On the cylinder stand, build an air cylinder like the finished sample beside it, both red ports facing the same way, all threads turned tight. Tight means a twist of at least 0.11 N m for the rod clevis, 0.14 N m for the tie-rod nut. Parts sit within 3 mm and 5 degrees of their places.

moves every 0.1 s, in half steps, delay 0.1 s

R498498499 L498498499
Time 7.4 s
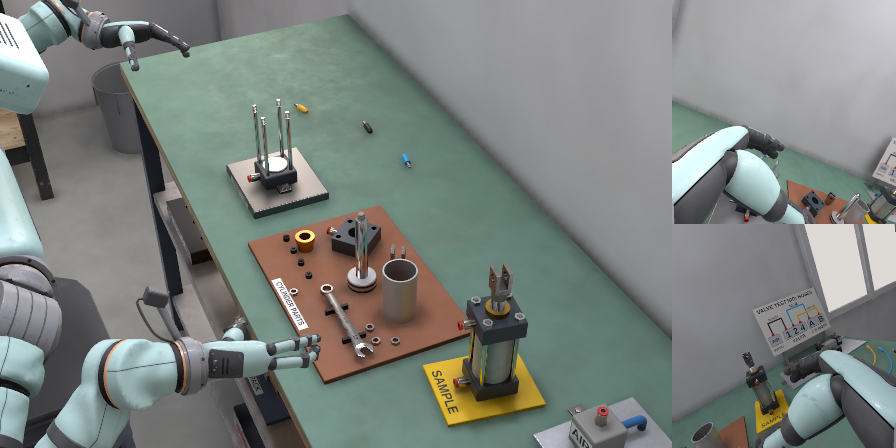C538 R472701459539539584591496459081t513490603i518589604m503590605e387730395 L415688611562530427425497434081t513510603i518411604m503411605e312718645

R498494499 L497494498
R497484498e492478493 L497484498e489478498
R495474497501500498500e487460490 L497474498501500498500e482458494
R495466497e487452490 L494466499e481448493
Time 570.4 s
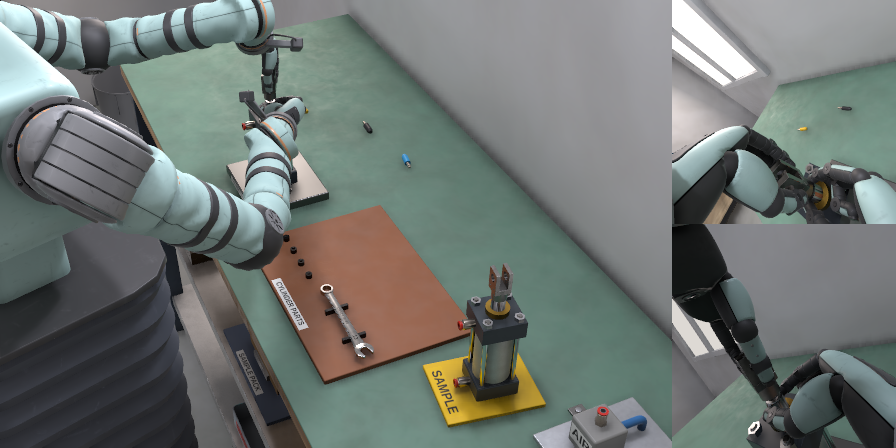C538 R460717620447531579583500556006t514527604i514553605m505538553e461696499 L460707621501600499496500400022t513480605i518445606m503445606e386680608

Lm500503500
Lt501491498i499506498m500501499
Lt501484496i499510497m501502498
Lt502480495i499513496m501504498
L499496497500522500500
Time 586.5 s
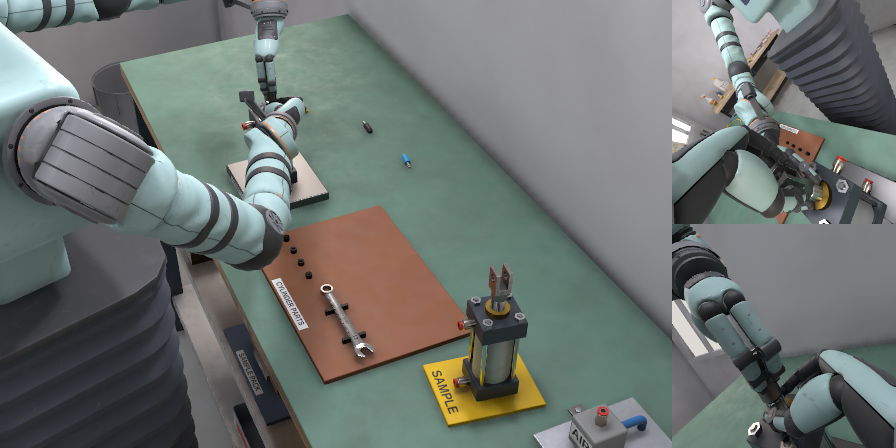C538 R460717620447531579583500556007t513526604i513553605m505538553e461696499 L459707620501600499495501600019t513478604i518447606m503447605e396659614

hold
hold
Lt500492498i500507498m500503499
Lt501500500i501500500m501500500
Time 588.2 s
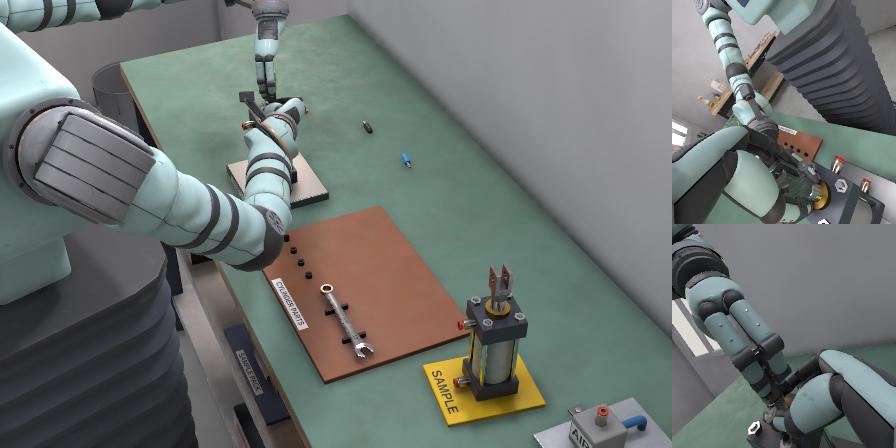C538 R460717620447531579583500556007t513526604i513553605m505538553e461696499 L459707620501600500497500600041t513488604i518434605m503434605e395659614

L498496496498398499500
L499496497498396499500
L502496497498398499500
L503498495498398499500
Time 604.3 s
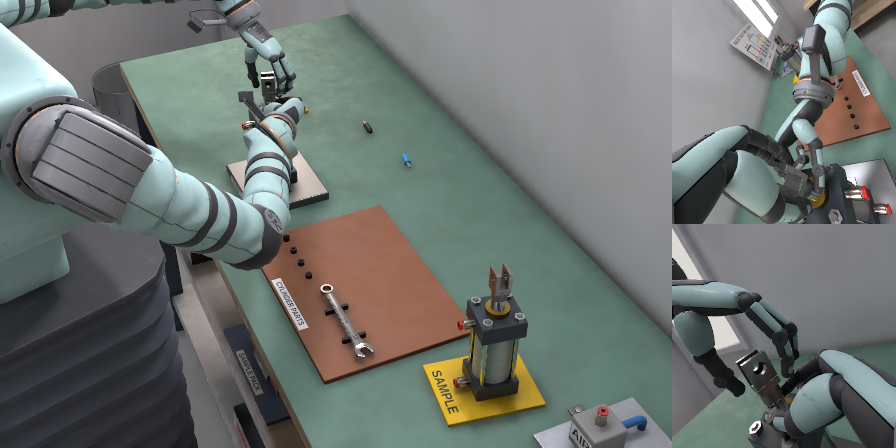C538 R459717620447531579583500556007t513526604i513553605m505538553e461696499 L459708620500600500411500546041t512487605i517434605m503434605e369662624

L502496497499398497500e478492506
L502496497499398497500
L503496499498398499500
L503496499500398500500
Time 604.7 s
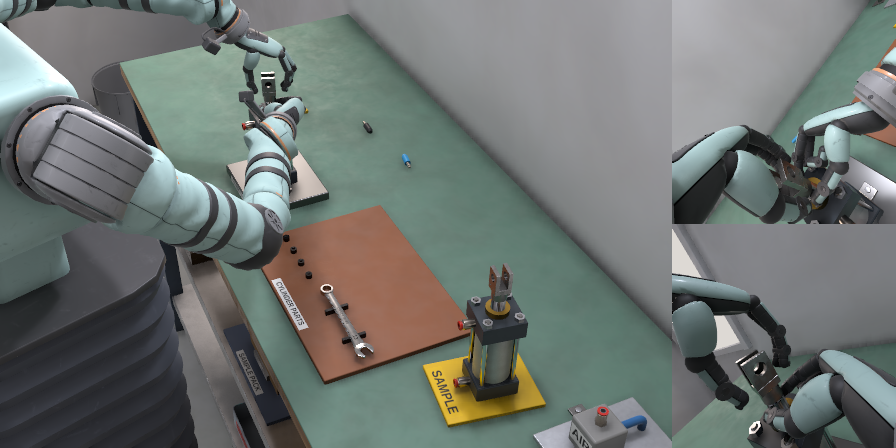C538 R459717620447531579583500556007t513526604i513553605m505538553e461696499 L460708620501600499405500470041t512487605i517434605m503434605e364659626

L503496499500396500500
L502496501500396500500
L500496500501398503500
L498496499501398503500e582502467
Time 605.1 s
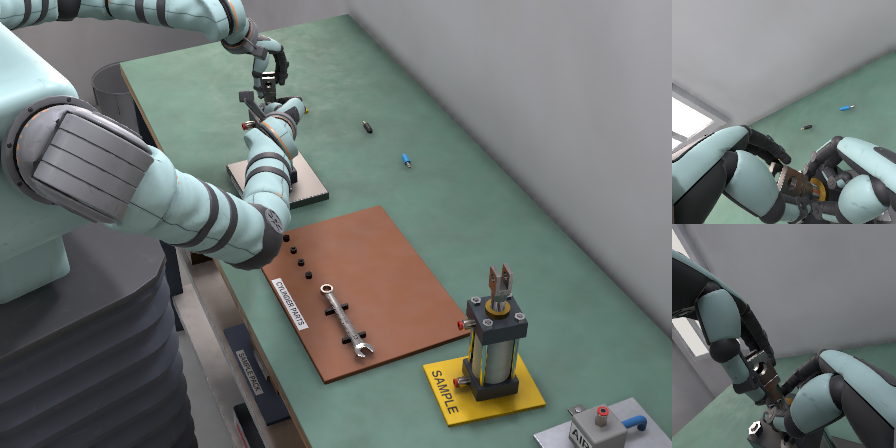C538 R460717620447531579583500556007t513526604i513553605m505538553e461696499 L460708621502600498455499411041t512487605i517434605m503434605e374663623

L498496499501424503500
L499496497502468504500
hold
L497496498500500500500
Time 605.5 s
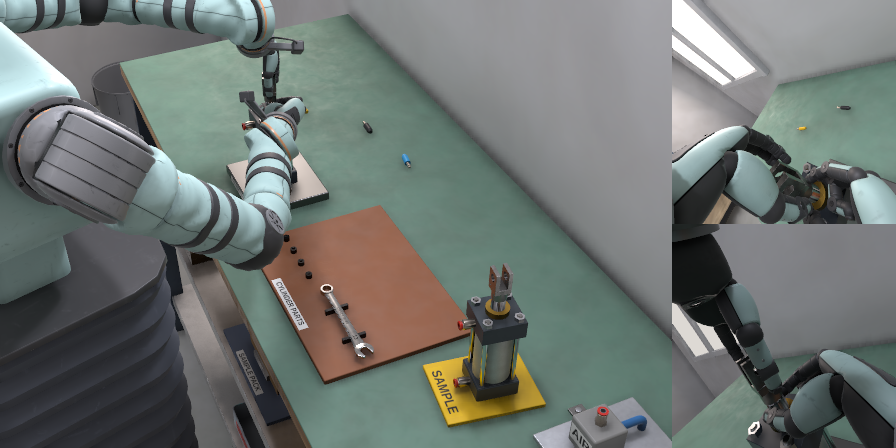C538 R460717620447531579583500556007t513526604i513553605m505538553e460696499 L460708621501600500496500400041t512487605i517434605m503434605e386663618

hold
Lt500498500m500501500
Lt500494500i500505500m500505500
L500496496
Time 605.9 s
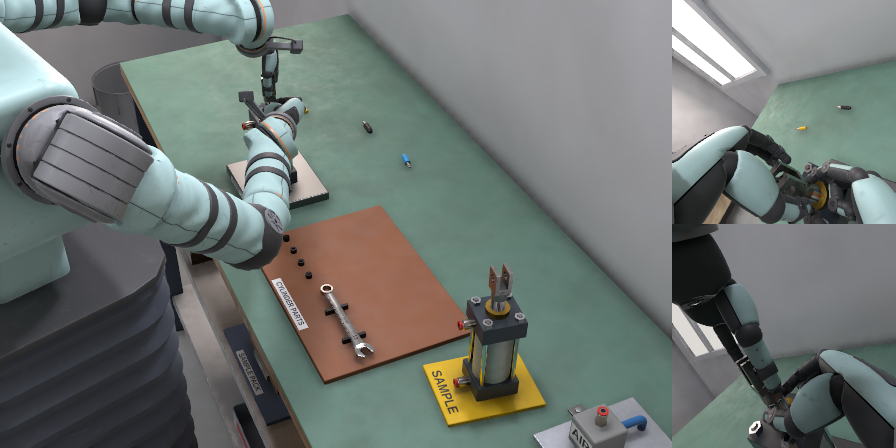C538 R459717620447531579583500556007t513526604i513553605m505538553e461696499 L460708621501600499496499400041t512487605i517434605m503434605e386663618

Lt500495500i500505500m500505500
Lt500495500i500505500m500505500
Lt500495500i500505500m500505500
Li500505500m500505500
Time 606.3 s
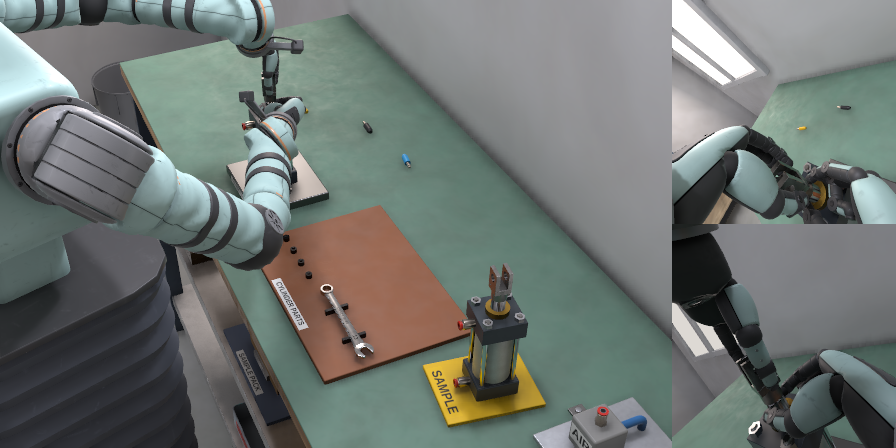C538 R460717620447531579583500556007t513526604i513553605m505538553e461696499 L460708621501600499496499400027t513481605i517441605m503441605e386663618

Lt500501500i500505500m500505500
Lt500501500i500505500m500505500
Li501500500m500505500
Li500499500m500506500
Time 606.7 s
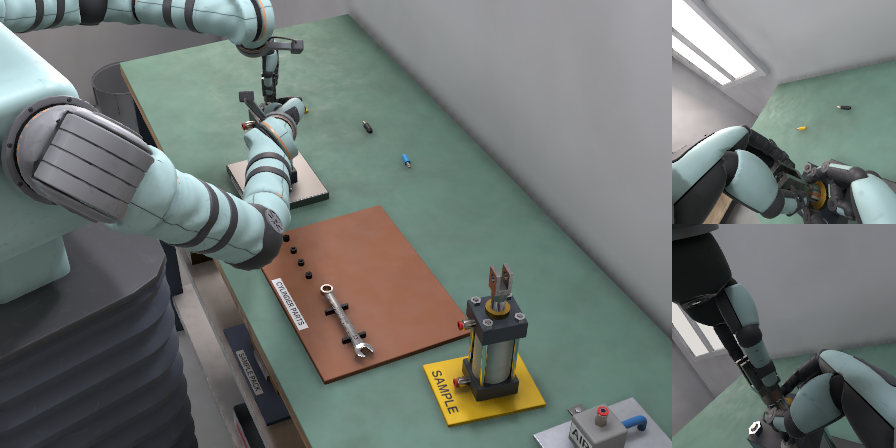C538 R460717620447531579583500556007t513526604i513553605m505538553e461696499 L460708621501600499496499400022t512481605i517446606m503446606e386663618

Lt500494499i500504499m500501499
Lt501487497i500508498m500503498
Lt502482495i500512496m500505497
Lt502482495
L500496496500526500500i499512496m501506497
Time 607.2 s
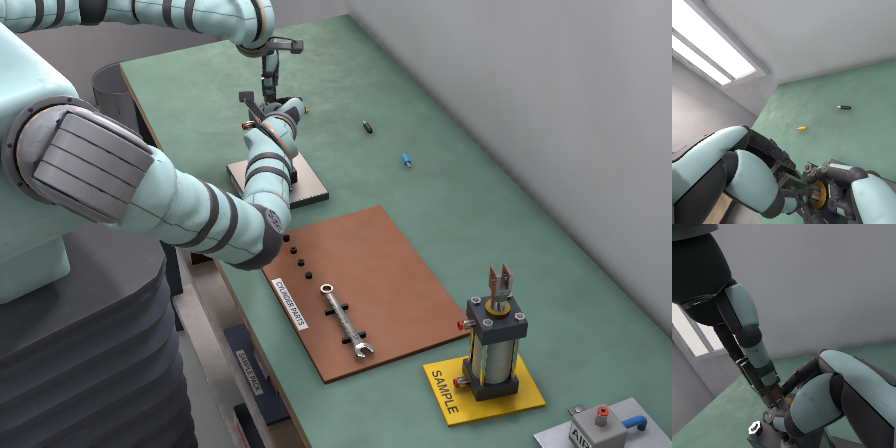C538 R460717620447531579583500556007t513526604i513553605m505538553e461696499 L460708621501600499496499400020t513479605i518446605m503447605e386663618

L499498495500568500500t501483495
L497498494501594498500
L497496494501602498500m500506498
L497498494501604498500
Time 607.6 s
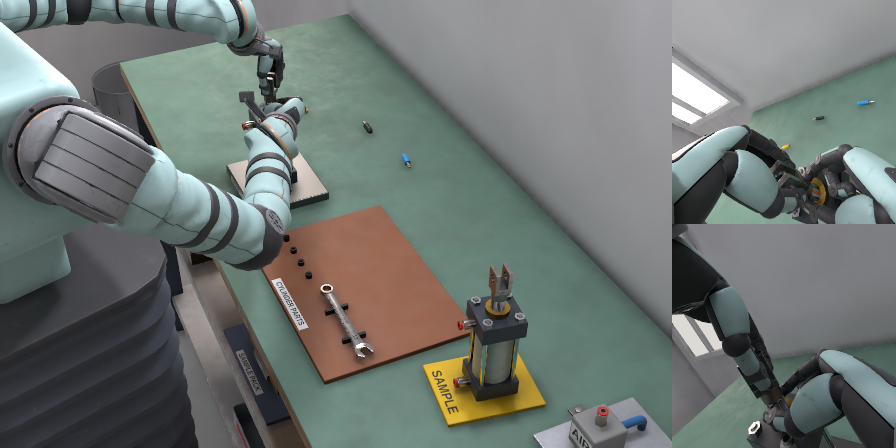C538 R460717620447531579583500556007t513526604i513553605m505538553e460696499 L460708620501600499454500411019t513479604i518447605m504448605e377664622

L499498495501604498500
L499498495501602498500
Rt502518494 L498498496500602500500
L497496498500602500500
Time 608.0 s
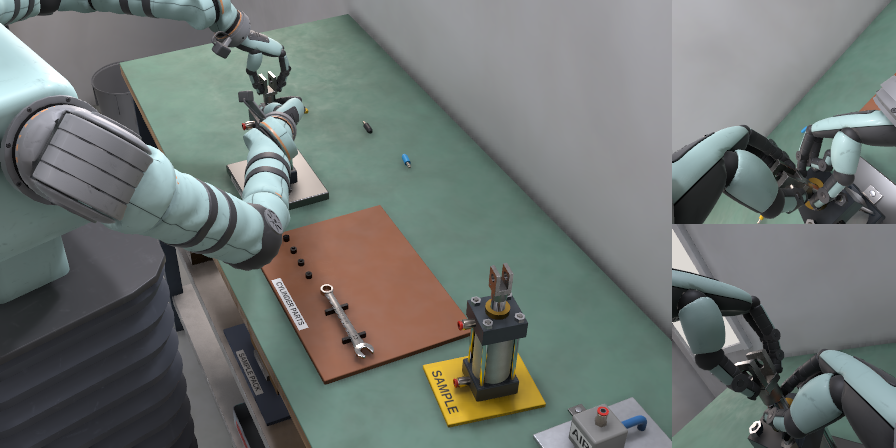C538 R459717620447531579583500556007t513526604i513553605m505538553e461696499 L460708620501600500405500470019t513478604i518447605m504447605e364661626

L497496498499600497500
L497498498499600497500
L498498496500602500500
L498496496500604500500
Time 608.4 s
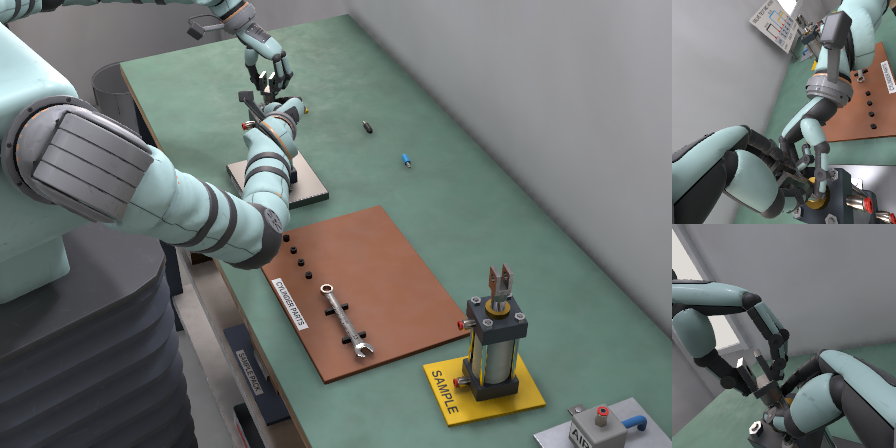C538 R459717620447531579583500556007t513526604i513553605m505538553e460696499 L459708620501600500407501537019t513478604i518446605m504447605e367660625

L497496498500604500500
L497496498500604500500
L497496498502602501500
L498496496502574501500
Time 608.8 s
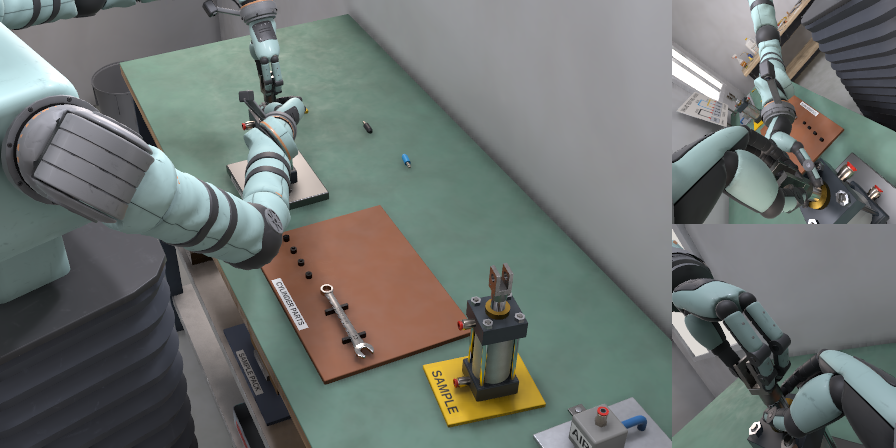C538 R460717620447531579583500556006t513527604i513553605m505538553e460696499 L459708620501600499470501595019t513478604i518446605m504447605e386660619

L498496496502534501500
hold
hold
Lt500485496
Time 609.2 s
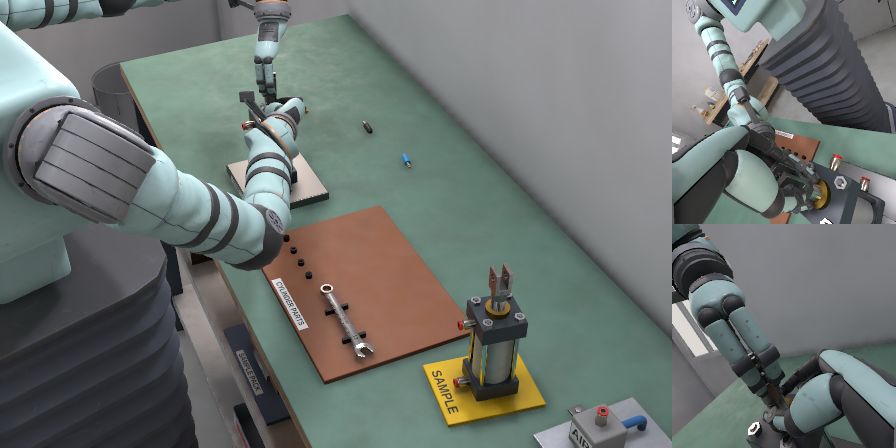C538 R460717620447531579583500556006t513527604i513553605m505538553e460696499 L459708620501600499504501600019t513478604i518446605m504447605e397657613

Lt500493499i500506499m500503499
Lt500501500i500499500m500499500
hold
Lt500502500i500499500m500499500
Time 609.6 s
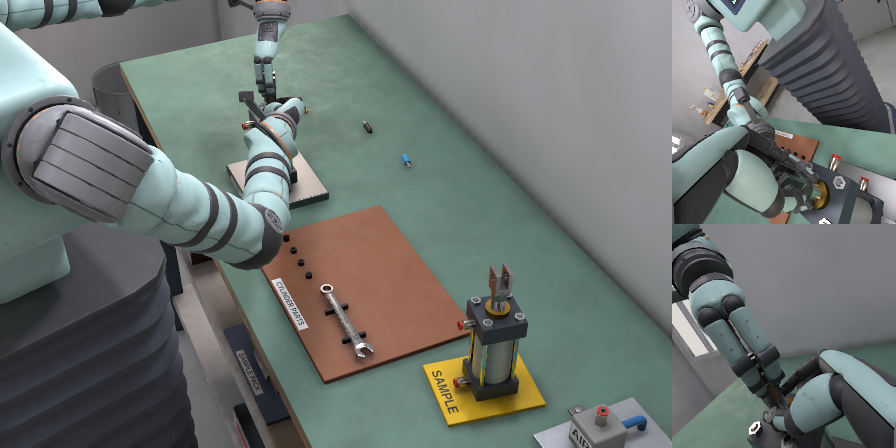C538 R460717620447531579583500556006t513527604i513553605m505538553e460696499 L459708620501600499504501600020t513478604i518445606m504447606e397657613

Lt500502500i500499500m500498500
Lt500503500i500497500m500497500
Lt500508500i500490499m500489499
Lt500506500i500490499
Li500493500
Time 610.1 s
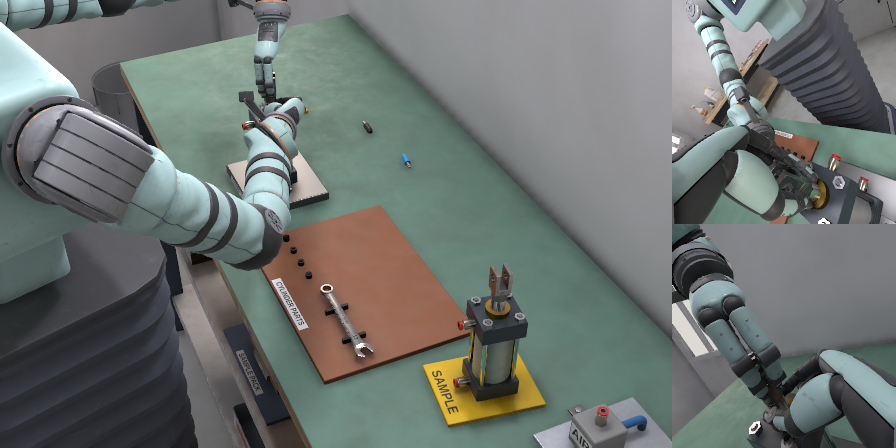C538 R460717620447531579583500556006t513527604i513553605m505538553e460696499 L459708620501600499504501600029t513483604i518440606m503441606e397657613

Li500498500m500498500
hold
Li500501500
L499496495500472500500
L500496493500430500500
